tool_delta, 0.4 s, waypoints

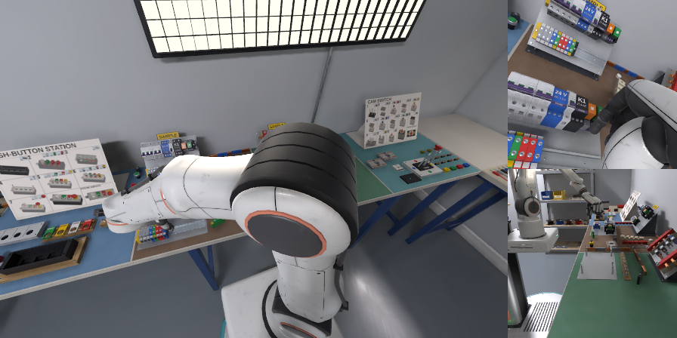R -299 617 362, -2 100 0, 10 0 100, 40, tips 21 24 176, 22 109 178, 9 61 105, -14 58 91, -31 56 82. Base. Head -19 45. Camera 1587, 0 71 71, 100 0 0

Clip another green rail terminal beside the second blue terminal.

R416518506499499557499t500500500i500500500m500500500r500499503l501499503 B500500500 E501500
